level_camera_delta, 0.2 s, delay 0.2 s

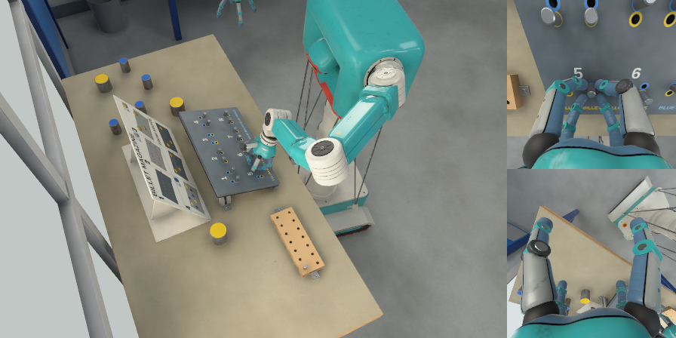R -64 1088 1428, 0 100 0, 26 0 -97, 126, tips 0 -73 123, 72 0 123, 0 72 123, -72 0 123. L 10 1223 803, -32 94 -14, -90 -25 36, 20, tips 0 17 123, 17 0 123, 0 -17 123, -17 0 123. Base. Camera 1303, 0 84 54, 100 0 0

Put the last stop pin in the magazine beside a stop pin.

L512481490500500499502t500501500i501500500m500500500r500500500 B500500500
